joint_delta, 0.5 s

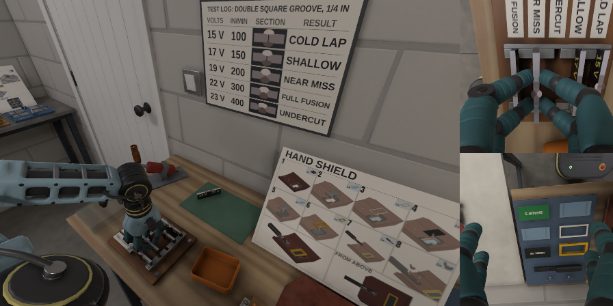R joints 45 126 -24 129 -54 93 109, 275 -386 1116, 0 0 -100, 0 100 0, 112, tips 19 -66 131, 19 66 131, -19 66 131, -19 -66 131. L joints 57 117 -82 131 -100 67 23, 259 471 881, -1 11 -99, 100 7 0, 1, tips 19 8 131, 19 -9 131, -19 -8 131, -19 9 131. Torso joints 688. Base. Head 40 33. Camera 119 58 1409, 64 54 -55, 64 -77 0

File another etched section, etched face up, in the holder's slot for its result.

R501500499500500500500500 L499493501495506505498499t500490495i500515492m500516491r500485492 B500500500
